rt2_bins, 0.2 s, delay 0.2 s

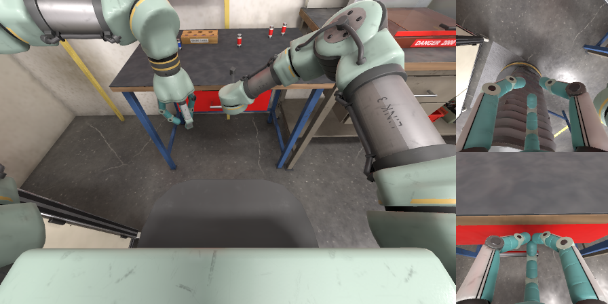R 691 -30 752, 82 0 -57, -29 -86 -41, 3, tips 0 -12 144, 8 4 144, -8 4 144. L 441 115 860, 1 -1 -100, 88 -47 1, 28, tips 0 22 146, 18 -11 146, -19 -11 146. Base. Head 0 55. Camera 98 -16 1187, 57 1 -82, 0 -100 -1

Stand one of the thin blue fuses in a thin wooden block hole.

0 106 115 138 137 140 120 166 128 128 128 128 128 128 128 128 128 133 133 128 125 126 149 222 128 129 129 131 127 129 125 127 130 128 128 128 128 128
